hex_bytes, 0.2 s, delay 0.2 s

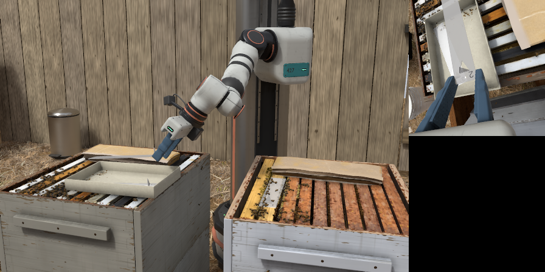R -105 314 1126, -59 80 9, 31 12 94, 39. Camera 987, 0 23 97, 100 0 0

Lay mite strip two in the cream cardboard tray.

76F8278C18017FD827AF2
